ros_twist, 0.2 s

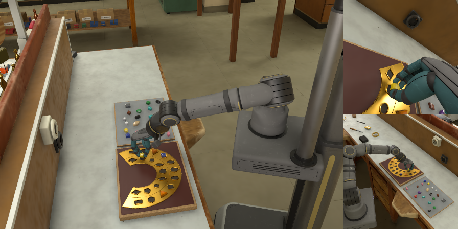R 475 283 40, 0 0 -100, 98 -22 0, 10, tips 13 27 104, 20 50 105, 5 50 105. Base. Camera 155 1106 808, 20 -79 -57, -97 -23 -3

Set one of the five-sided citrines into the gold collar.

twist: {linear: {x: 0.001, y: -0.006, z: -0.022}, angular: {x: -0.01, y: 0.00, z: -0.04}}
gripper: {position: 0.000}
thumb: {thumb_x: 0.000, thumb_y: 0.000, thumb_z: 0.000}
index: {index_x: 0.000, index_y: 0.000, index_z: 0.000}
middle: {middle_x: 0.000, middle_y: 0.000, middle_z: 0.000}
cmd_vel: {linear: {x: 0.000, y: 0.000}, angular: {z: 0.00}}
